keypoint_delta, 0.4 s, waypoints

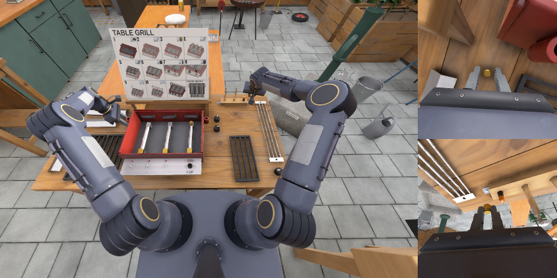R 250 594 671, 12 86 49, -97 0 25, 15. L -463 664 524, 33 94 9, 27 0 -96, 31. Base. Camera 1504, 0 85 53, 100 0 0

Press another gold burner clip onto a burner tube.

R451456404485501502514501494 L500503500499500500499499500 B500500500
